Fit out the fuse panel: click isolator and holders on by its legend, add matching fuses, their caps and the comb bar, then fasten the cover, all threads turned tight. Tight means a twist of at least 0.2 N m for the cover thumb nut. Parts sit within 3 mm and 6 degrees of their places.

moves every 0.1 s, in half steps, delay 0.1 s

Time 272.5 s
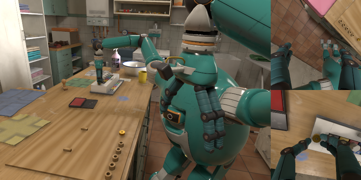C521 R446597536500600500474500597023t500479645i512519646m488519646e517530554 L528547330500600500455500589126t500575645i512426647m488426647e589524304

R502500501498384499500t500499500m500501500
R500500503498384499500m500501500e499512504
R499500502500382500500
R499500502500382500500
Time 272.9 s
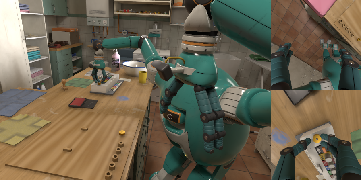C521 R446597536500600500410500543025t500478645i512521647m488520646e517532555 L528548330500600500455500589126t500575645i512426647m488426647e589524304

R500500503500382500500e499512504
R500498503500384500500
R499500502500384500500
R499500502498382499500e498512503
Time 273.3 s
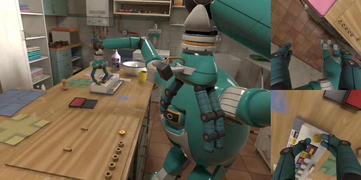C521 R446596537500600500409500460026t500478645i512521647m488521646e517535556 L528547330500600500455500589126t500575645i512426647m488426647e589524304

R497500500498382499500
R497500500500382500500
R500500500500382500500e498510503
R500502500500384500500
